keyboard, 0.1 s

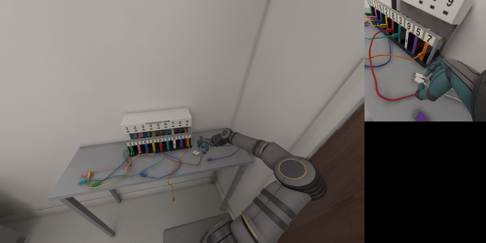R 113 594 505, -37 91 -22, -45 3 89, 13, tips 15 21 91, 14 57 92, 6 36 62. Base. Camera 1503, 0 59 81, 100 0 0

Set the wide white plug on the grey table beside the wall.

> a7 f6 s6 k1
